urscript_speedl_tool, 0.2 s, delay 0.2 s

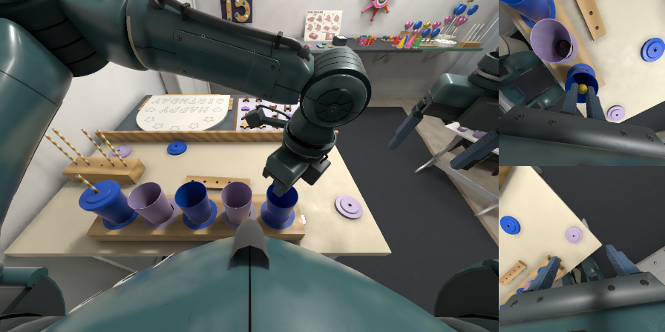R 329 213 227, 0 100 1, 86 0 -50, 88. L 69 283 197, -9 99 10, 70 -1 71, 16. Base. Head 0 48. Camera 1295, 0 74 67, 100 0 0

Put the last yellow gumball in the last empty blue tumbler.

speedl(in_tool([0.000, 0.000, 0.000, 0.00, 0.00, 0.00]), a=5) # right
rq_move(51) # right
speedl(in_tool([0.000, 0.004, 0.085, 0.00, 0.00, 0.00]), a=5) # left
rq_move(220) # left
set_base([0.000, 0.000, 0.00])
set_head([0.00, 0.00])
